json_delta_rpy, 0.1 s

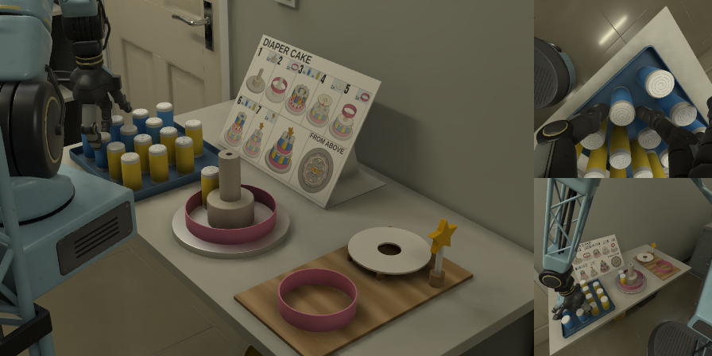R 596 418 96, 6 2 -100, 89 46 6, 40, tips 0 -34 176, 30 123 158, 0 29 178, -30 123 159. Base. Camera -499 -827 839, 72 51 -47, 57 -82 0

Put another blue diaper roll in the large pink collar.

{"arm": {"position": {"x": 0.1, "y": 0.2, "z": 5.8}, "grip": 0.13, "thumb": {"thumb_x": 0.0, "thumb_y": 6.4, "thumb_z": -2.4}, "index": {"index_x": 0.0, "index_y": -2.4, "index_z": 1.7}, "middle": {"middle_x": 0.0, "middle_y": -10.7, "middle_z": -4.3}, "ring": {"ring_x": 0.0, "ring_y": -2.5, "ring_z": 2.7}}}
